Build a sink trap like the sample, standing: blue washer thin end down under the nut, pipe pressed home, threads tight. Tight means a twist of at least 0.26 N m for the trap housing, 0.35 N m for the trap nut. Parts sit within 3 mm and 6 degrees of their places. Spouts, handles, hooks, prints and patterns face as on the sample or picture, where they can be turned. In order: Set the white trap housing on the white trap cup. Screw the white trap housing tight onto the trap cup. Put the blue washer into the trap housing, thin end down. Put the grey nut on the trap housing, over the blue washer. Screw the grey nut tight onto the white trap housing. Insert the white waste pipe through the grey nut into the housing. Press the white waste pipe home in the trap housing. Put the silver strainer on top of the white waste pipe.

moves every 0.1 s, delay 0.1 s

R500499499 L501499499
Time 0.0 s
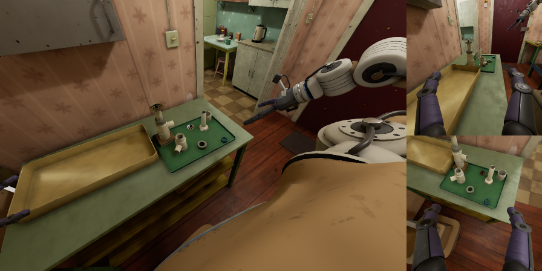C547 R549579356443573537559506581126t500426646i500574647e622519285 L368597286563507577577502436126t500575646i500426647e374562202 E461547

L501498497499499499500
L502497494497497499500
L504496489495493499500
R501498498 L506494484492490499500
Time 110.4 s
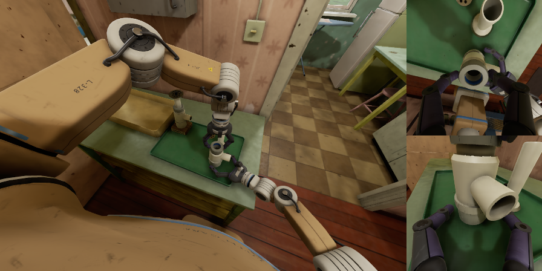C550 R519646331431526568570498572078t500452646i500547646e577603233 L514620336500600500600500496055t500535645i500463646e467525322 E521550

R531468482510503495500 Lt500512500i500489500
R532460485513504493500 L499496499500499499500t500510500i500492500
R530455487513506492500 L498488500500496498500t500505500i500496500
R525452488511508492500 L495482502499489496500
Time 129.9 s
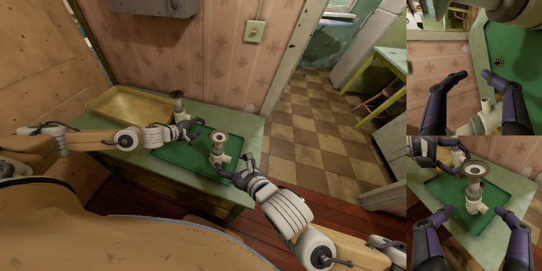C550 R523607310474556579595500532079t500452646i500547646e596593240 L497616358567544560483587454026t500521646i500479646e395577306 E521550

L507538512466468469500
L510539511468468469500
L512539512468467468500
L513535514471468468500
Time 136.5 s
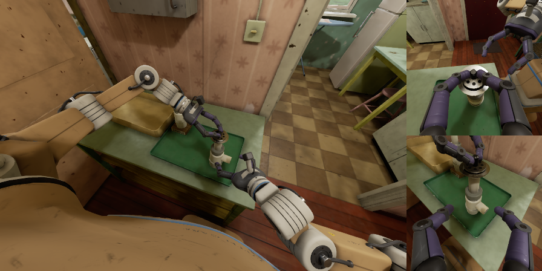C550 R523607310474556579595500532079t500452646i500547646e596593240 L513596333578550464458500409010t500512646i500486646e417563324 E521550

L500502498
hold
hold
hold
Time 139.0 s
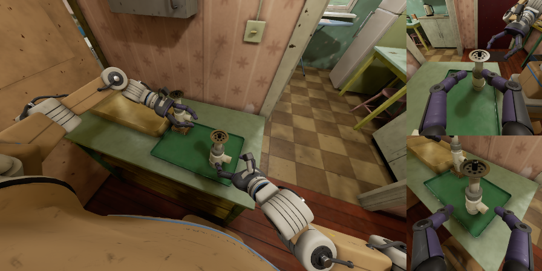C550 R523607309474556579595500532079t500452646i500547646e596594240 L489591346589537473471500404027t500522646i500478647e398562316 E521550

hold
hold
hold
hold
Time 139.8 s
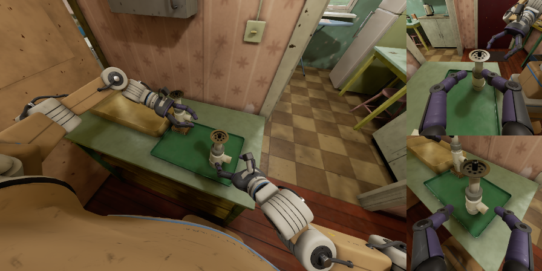C550 R523607309474556579595500532079t500452646i500547646e596593240 L489591346589538473471500404027t500522646i500478647e398562317 E521550

done
